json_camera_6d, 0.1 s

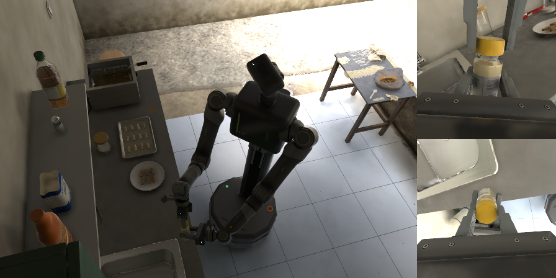R -119 415 1719, 5 88 47, 1 -47 88, 38. L -125 468 1750, -98 -6 21, 22 -47 86, 42. Camera 1779, 3 -60 -80
{"right": {"position": [-0.119, 0.415, 1.719], "rotation": [-0.999, 0.035, 0.035, 0.015, -0.473, 0.881], "gripper": 0.038}, "left": {"position": [-0.125, 0.468, 1.750], "rotation": [-0.047, -0.881, -0.472, 0.217, -0.470, 0.856], "gripper": 0.042}}

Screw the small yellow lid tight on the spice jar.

{"right": {"position": [-0.119, 0.414, 1.718], "rotation": [-0.954, -0.093, 0.285, 0.295, -0.470, 0.832], "gripper": 0.000}, "left": {"position": [-0.126, 0.468, 1.750], "rotation": [-0.047, -0.882, -0.469, 0.216, -0.467, 0.857], "gripper": 0.032}}
